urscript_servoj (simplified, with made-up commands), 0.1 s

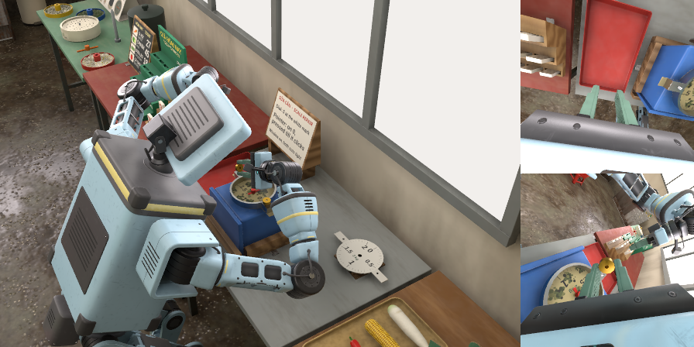R joints 94 26 -49 114 -73 64 83, 405 50 289, -24 89 -39, 25 44 86, 26. L joints 129 64 -72 117 -75 111 -125, 427 321 264, 1 0 -100, -1 -100 0, 30. Torso joints 353. Base. Camera -245 -1228 1397, 38 68 -62, 86 -50 -2
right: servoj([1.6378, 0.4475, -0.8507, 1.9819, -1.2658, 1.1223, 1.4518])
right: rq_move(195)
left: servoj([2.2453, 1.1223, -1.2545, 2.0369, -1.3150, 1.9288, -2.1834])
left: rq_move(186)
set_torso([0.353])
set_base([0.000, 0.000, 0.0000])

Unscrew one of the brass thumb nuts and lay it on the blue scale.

right: servoj([1.7990, 0.3114, -0.9894, 1.9030, -1.2848, 1.2308, 1.6426])
right: rq_move(254)
left: servoj([2.2450, 1.1234, -1.2540, 2.0376, -1.3144, 1.9279, -2.1836])
